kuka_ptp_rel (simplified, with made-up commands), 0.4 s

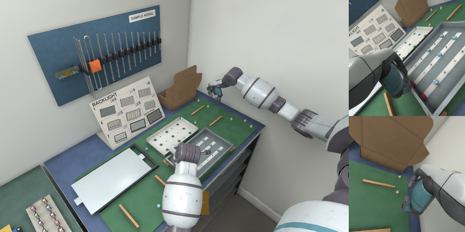R joints 41 46 -15 82 34 -71 25, 771 -560 949, -1 0 -100, 94 -34 -1, 16, tips 24 33 133, 26 83 135, 9 54 93. L joints 36 19 -43 115 15 -84 29, 592 -35 905, 0 0 -100, -93 36 0, 1, tips 24 -41 133, 27 -71 135, 9 -54 81. Torso joints 550. Base. Camera 162 448 1783, 52 -54 -65, -71 -70 1

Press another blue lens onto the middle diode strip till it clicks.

R: GRIP(16.2)
L: PTP_REL {A1 -0.08, A2 -3.59, A3 -3.59, A4 -2.14, A5 -1.78, A6 1.24, A7 -0.88}
L: GRIP(0.0)
L: SET_middle({middle_x 0.0, middle_y -0.9, middle_z -0.7})
